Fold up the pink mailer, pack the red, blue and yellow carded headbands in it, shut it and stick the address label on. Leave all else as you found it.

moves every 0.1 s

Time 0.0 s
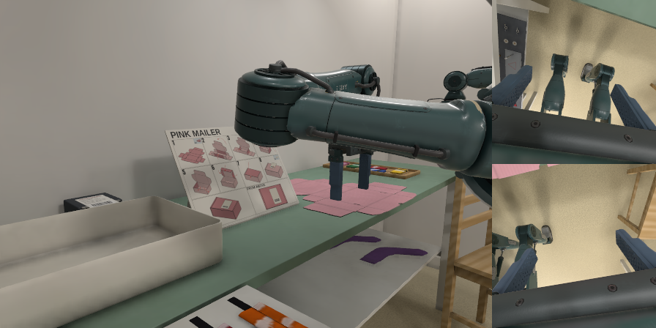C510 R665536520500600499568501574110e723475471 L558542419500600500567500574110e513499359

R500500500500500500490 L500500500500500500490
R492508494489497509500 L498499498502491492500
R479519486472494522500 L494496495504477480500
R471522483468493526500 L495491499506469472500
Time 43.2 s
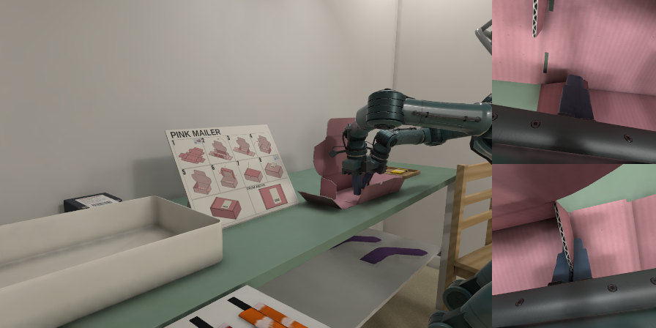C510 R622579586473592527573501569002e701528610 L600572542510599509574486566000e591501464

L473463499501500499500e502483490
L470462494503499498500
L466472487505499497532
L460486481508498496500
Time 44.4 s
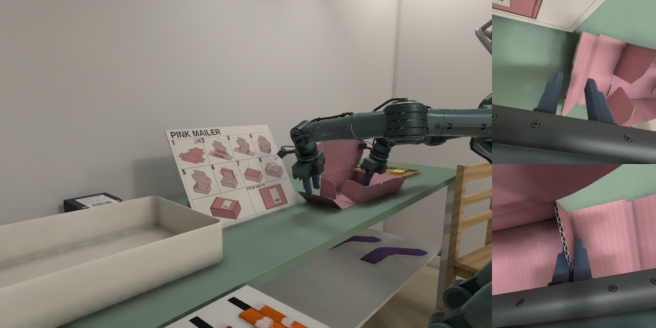C510 R622579586473592527573501569002e701528610 L559568521522589540565456562032e592507441

L515517517501500500497
L518514517
L515511515500500500497
L510508511
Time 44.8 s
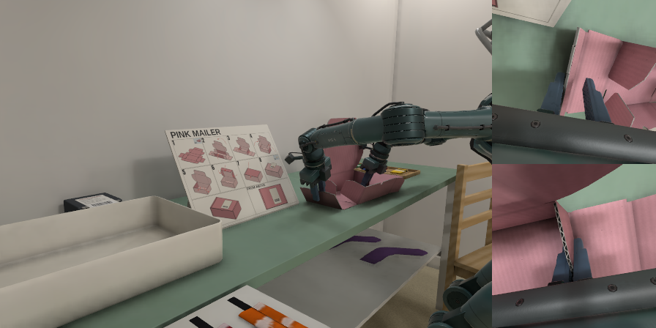C510 R622579586473592527573501569002e701528610 L566572528522589540565456561027e592509443

L505505507499500500497
hold
L500501502500500500497
hold
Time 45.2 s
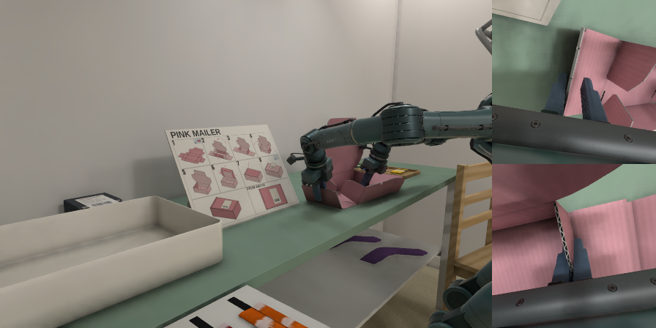C510 R622579586473592527573501569002e701528610 L567573529522589540566456562021e592509444

L499501501500500500497
hold
L499502501500500500497
hold
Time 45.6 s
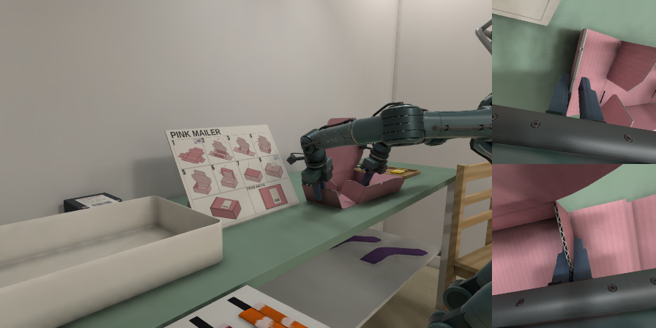C510 R622579586473592527573501569002e701528610 L567573529521589540566456561015e592509444

L499502501500500499497
hold
L500501501499500500497
hold
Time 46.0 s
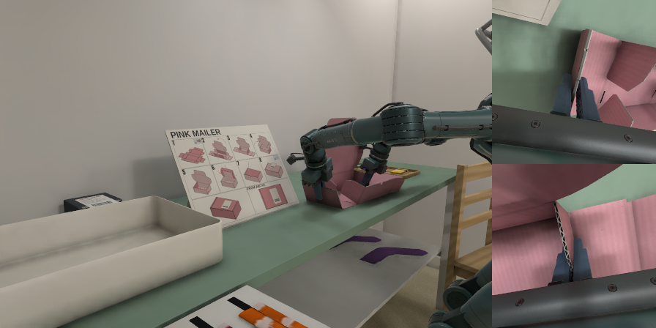C510 R622579586473592527573501569002e701528610 L567573529521589540566457562008e592509444

L500501501500500500497
hold
hold
hold
L501499503
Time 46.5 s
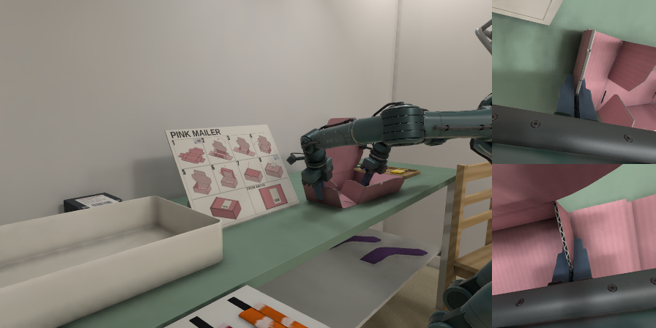C510 R622579586473592527573501569002e701528610 L566573528521589540566457562003e592509443

L501494504
L502488505499500501500
L504483507496500503500
L507480509494500506500
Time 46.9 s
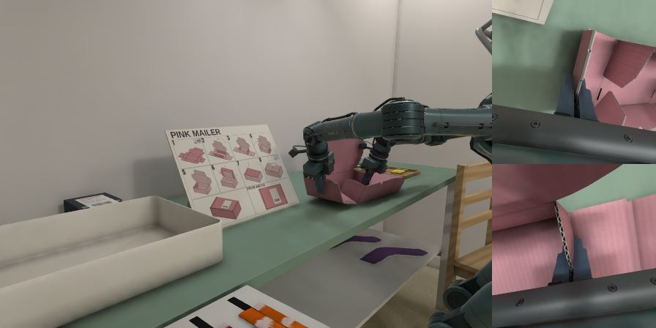C510 R622579586473593526573502569002e701528610 L567567529517592536567463564003e592507444

L510478512493500508500e499480511
L513478515492500509500
L515480517490500510500
L515484517490500511500
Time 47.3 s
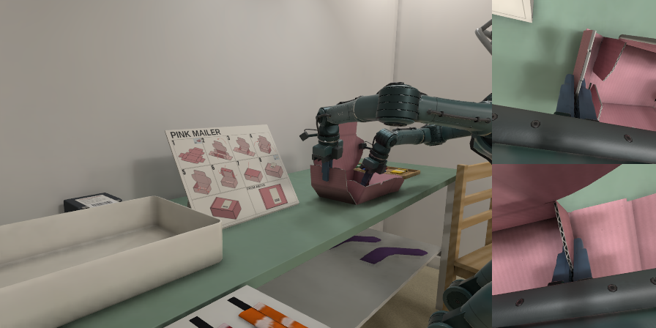C510 R621579586473592528573501568002e701528610 L573558534503598522571483568003e592498450

L516486518490500512500
L516489518490500512500
L521492522490501511500
L524496525490502511500e507481539
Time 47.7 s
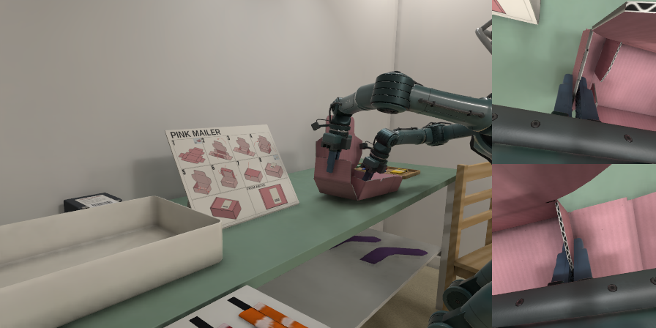C510 R622579587471592525573505568003e704529612 L578553539485599506572507569004e592491461

R498515496 L526499526491502510500
L513501515492500509500
hold
hold
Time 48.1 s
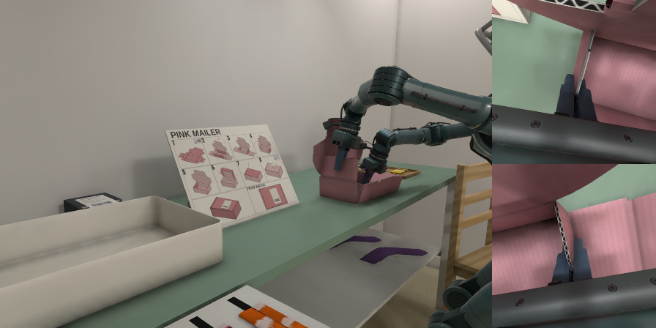C510 R622579587473592528573501568002e702528611 L584553545476597497571520567003e595486473

L499500501
hold
L497496499504500497521
L493489496510500493500
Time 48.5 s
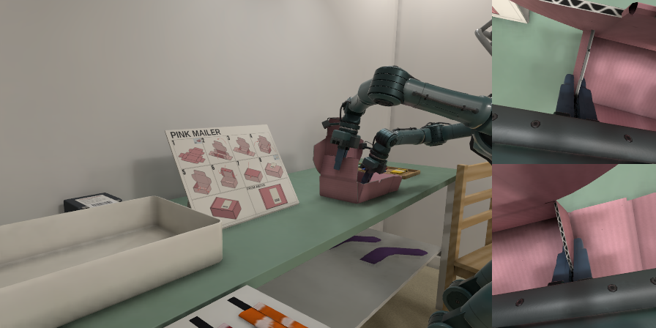C510 R622579587473592527573501568002e702528611 L583552545479598501572515568008e595486471

R499515497500499498500 L485485489516501489500
L476487479519501486500
L467493472520500484500
L462500467520499484500e502525444
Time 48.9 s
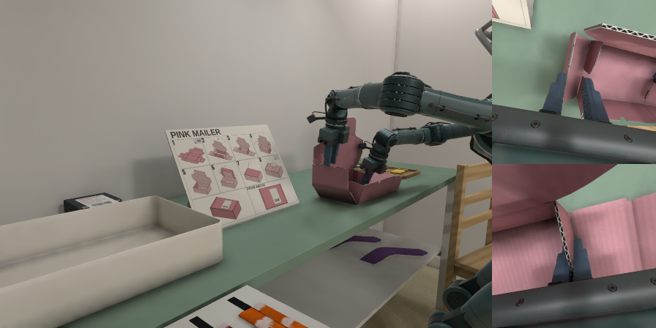C510 R622579587474592528573500568002e701528610 L573546535499596529571481567024e593493449

L460510466518499486500e505525454
L461518466517498488500e506524464
L468528473514498491500
L480536484511498496503
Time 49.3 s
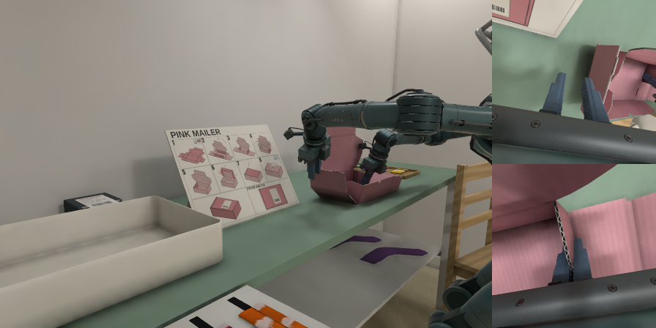C510 R622579587474592528573500568002e701528610 L558555521511585551565455561024e595503433

L496536498508497499514
L510529510508496500500
L518517517509496500512
L520505519510496500500
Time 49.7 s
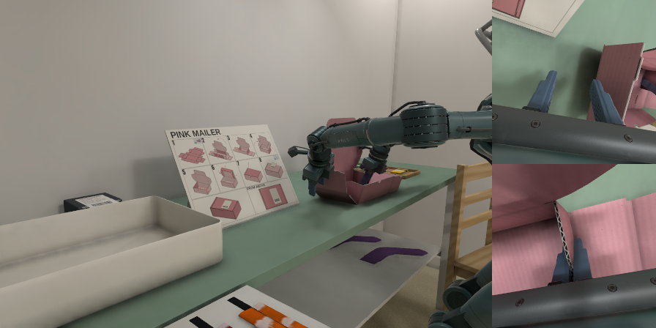C510 R622579587474592528573500568002e701528610 L563565525508578562562447558048e597509429

L520496520510495500507
L520493520508495501500e502497495
Re499504498 L522493521506496502504e500494499
L522494521505497503500
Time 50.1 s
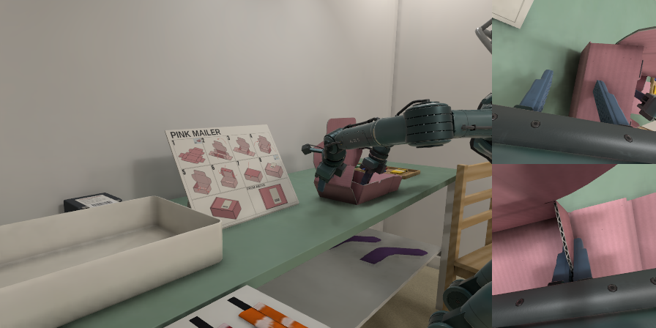C510 R622579587474592528573500568002e701528610 L572561534501571571559443556058e598508427

L522497521504497503500
L521498521503497503500
L521499521
L520501519
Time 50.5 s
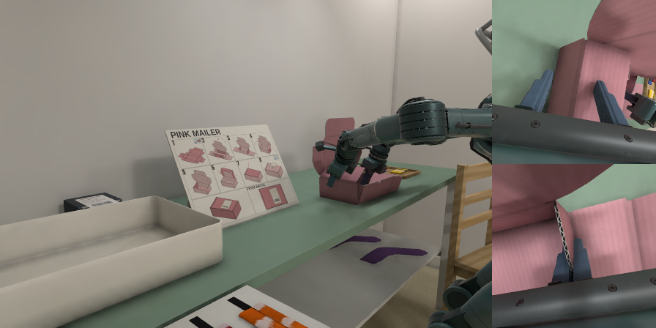C510 R622579587474592528573500568002e701528610 L581560543496568573560443556057e596507430

L518502518499500501500
L516501516498500502500
L512502513495500504500e495490516
L507505508492500508500
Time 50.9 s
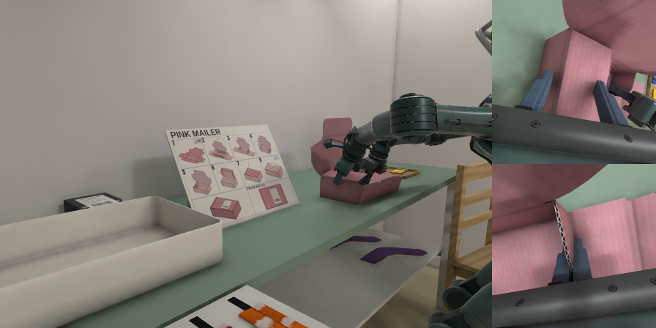C510 R622579587474592528573500568002e701528610 L587560548492571570562449559057e594505436

L502509504489501511497
L501512503488501513500
L501515502487500513493
L500517502487500513500
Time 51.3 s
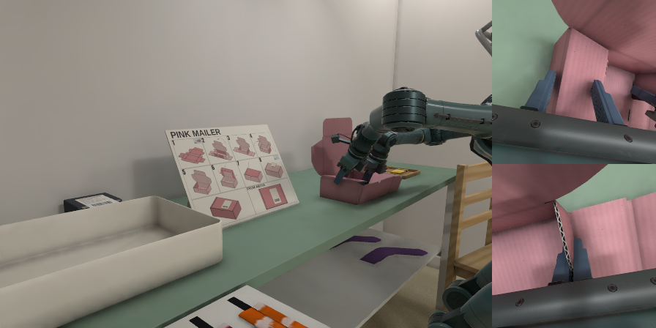C510 R622579587474592528573500568002e701528610 L587562548476579557570473566049e592501444

L500521502487501512492
R500515497 L499525501487501511500
L497529499487500510483
L495534497488500507500
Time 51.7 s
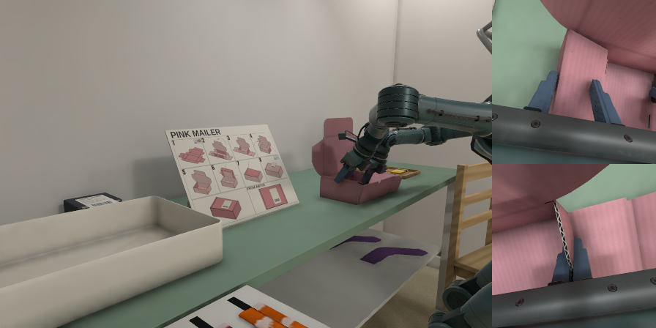C510 R622579587474592528573500568002e701528610 L588563548464580548573491568045e591499451

L493537495489500504474
L491540494
R497504502500500499500 L497504502500500499500
L497504502499500499510
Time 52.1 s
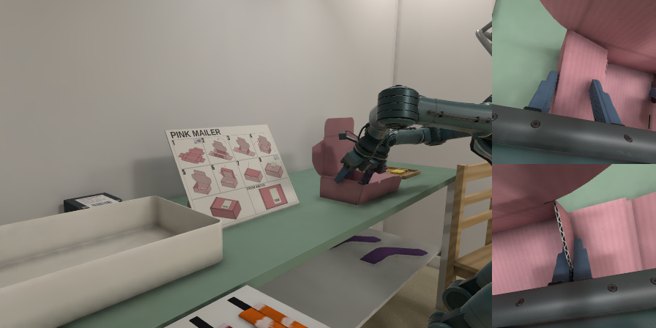C510 R621579587474593528573500568002e701528610 L587562549465579550572488568044e591500451

hold
hold
L499507500497500501491
hold
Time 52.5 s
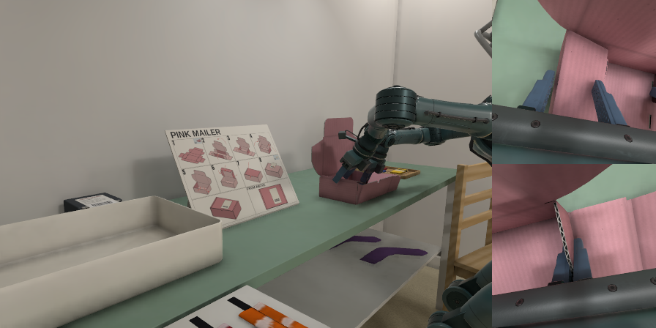C510 R621579588474593528573500568002e701528610 L587562549463579549573491568050e591499452

hold
hold
L498506499499500500506
L498507498502500493500
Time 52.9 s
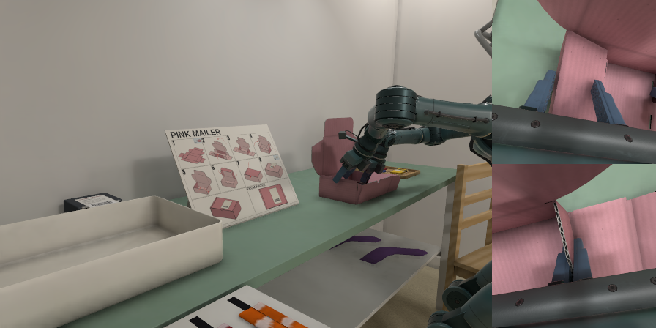C510 R621579588474593528573500568002e701528610 L587562549464579549573491568054e591499452

L499508498507501484500e502506483
L499507498510501480500
L499505498506500487500
L498504498501500496500
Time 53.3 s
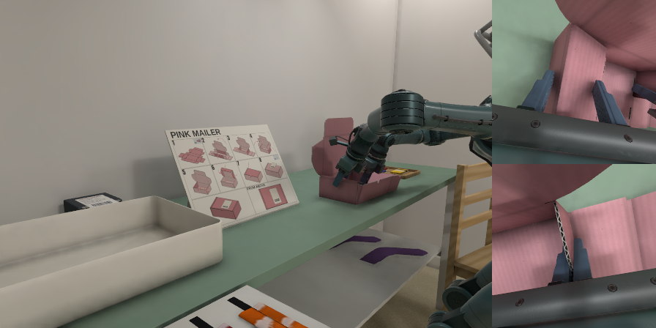C510 R621579588474593528573500568002e701528610 L587564549481579558569468565054e592502444

L498504500498500502500
L498505499496500503497
L498507499495499504500
L498508499495499505496
